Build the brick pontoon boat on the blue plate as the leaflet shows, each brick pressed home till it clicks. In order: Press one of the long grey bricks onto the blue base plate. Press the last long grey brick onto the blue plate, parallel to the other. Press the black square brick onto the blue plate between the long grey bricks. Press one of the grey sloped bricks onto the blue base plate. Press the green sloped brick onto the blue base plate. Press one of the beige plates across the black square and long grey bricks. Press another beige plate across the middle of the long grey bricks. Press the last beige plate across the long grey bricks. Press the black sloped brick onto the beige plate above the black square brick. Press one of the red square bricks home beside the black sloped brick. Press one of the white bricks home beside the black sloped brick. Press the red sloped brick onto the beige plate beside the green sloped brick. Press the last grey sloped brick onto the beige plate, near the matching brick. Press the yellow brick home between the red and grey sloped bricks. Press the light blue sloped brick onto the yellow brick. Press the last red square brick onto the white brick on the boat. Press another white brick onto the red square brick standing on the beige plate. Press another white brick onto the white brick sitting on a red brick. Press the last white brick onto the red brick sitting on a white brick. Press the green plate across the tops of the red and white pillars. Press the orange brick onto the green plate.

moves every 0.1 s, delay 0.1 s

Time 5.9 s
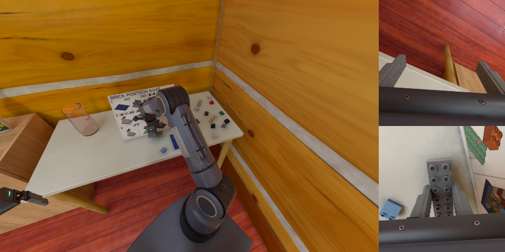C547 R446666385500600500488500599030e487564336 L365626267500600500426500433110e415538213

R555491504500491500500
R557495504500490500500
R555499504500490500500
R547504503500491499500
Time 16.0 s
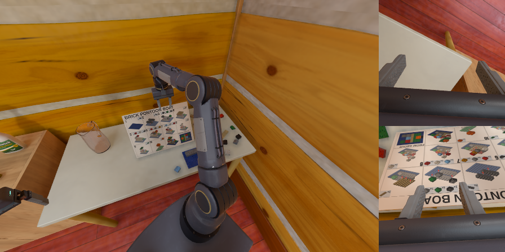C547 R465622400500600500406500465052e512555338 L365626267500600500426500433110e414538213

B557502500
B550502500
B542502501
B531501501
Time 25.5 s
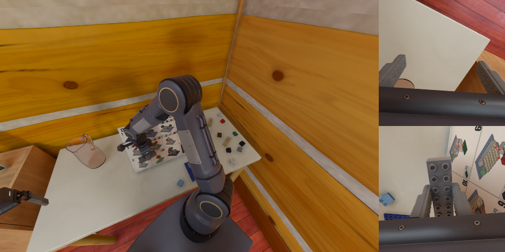C547 R442660339500600500443500582030e492546320 L366626267500600500426500433110e413538212

B447464470
B447464469
B449465470
B453466472
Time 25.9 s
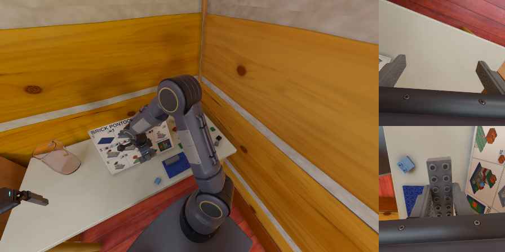C547 R442660340499600500443500582030e490546320 L365625267500600500426500433110e411538213

B458470476
B465475480
B472480483
B482488489
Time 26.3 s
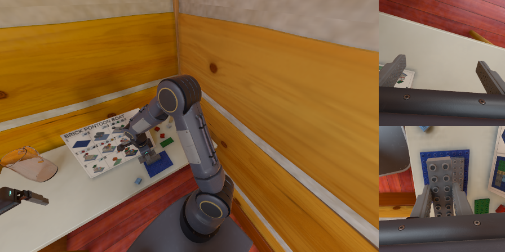C547 R441660340499600500443500582030e491547320 L365626267500600500426500433110e412538213

B492495495
hold
hold
hold
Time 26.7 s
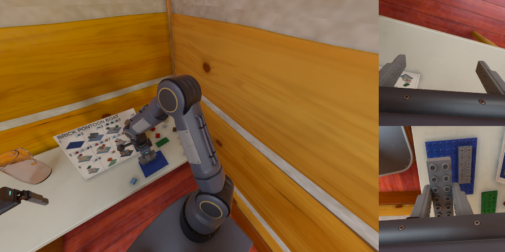C547 R442660340500600500443500582030e495547320 L365626267500600500426500433110e415538213

hold
R502509499
R502521499
R503531499 L500500500
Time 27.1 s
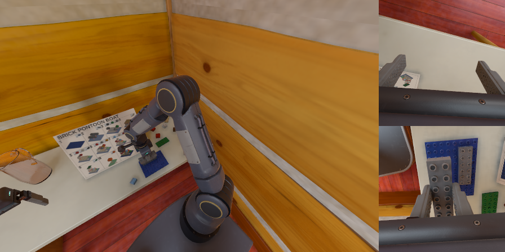C547 R442665340500600500443500582030e492548321 L365626267500600500426500433110e415538213

R503537498
R503538497500501500500
R503532498
R502523499
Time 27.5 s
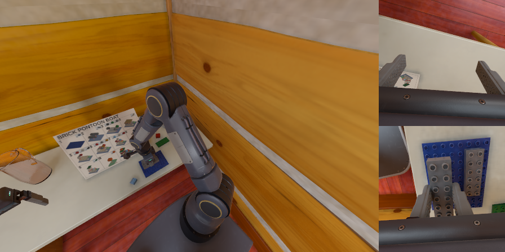C547 R443680339500600500443500582030e483556324 L365626267500600500426500433110e415538213

R502516499
R501508499
R501503499
hold
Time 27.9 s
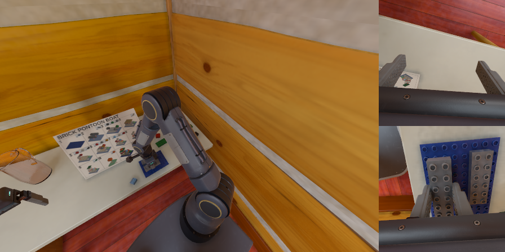C547 R443685338500600500443500582030e480558325 L365626267500600500426500433110e415538213

hold
R500505500501500501500
R500510500
R501512500
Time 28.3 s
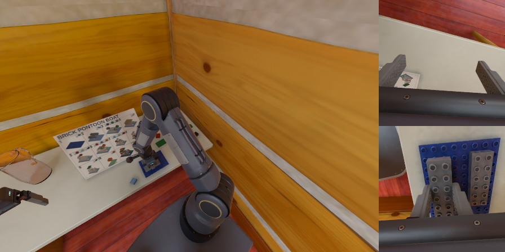C547 R443687339499600500443499582030e479559325 L365626267500600500426500433110e415538213

R501510500
R501507500
R501504500
R500503500
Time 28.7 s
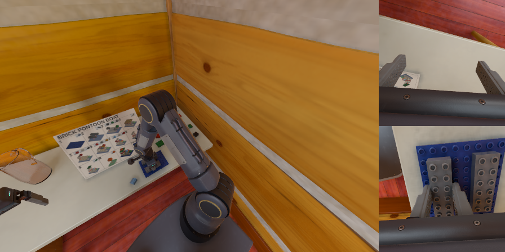C547 R443691339499600500443499582030e477562326 L365626267500600500426500433110e415538213

R500504499
R501508499
R501514499
R501518499
